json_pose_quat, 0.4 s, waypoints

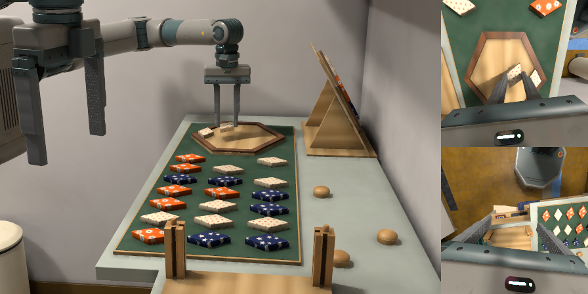R 475 -216 263, 0 0 -100, 0 100 0, 128. L 411 582 67, 0 -1 -100, -92 -40 0, 40. Base. Camera 940 -812 500, -35 88 -32, 93 37 0
{"right": {"position": [0.475, -0.216, 0.263], "rotation": [0.002, 0.000, -1.000, -0.001], "gripper": 0.128}, "left": {"position": [0.411, 0.582, 0.067], "rotation": [0.004, 0.837, -0.547, 0.002], "gripper": 0.040}, "base": [0.000, 0.000, 0.000]}

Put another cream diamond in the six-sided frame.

{"right": {"position": [0.474, -0.217, 0.263], "rotation": [0.002, 0.000, -1.000, 0.000]}, "left": {"position": [0.361, 0.635, 0.062], "rotation": [0.002, 0.915, -0.403, 0.001], "gripper": 0.000}}
